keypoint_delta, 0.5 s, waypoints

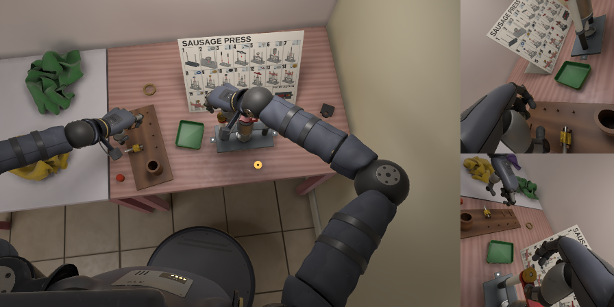R -30 874 363, 0 100 0, -78 0 62, 42, tips 15 18 124, 24 76 125, 6 75 125, -10 41 64, -22 40 58. L -318 977 342, 0 100 0, -60 0 -80, 21, tips 17 -22 107, 17 -71 108, 7 -44 74, -10 -40 66, -22 -39 59. Base. Camera 1869, 0 96 27, 100 0 0

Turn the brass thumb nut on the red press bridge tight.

R500507500495499514504499487t500506500i500493500m500494500r500499502l500500500 L500500499503500505497500498t500500500i500500500m500500499r500500500l500500500 B500500500
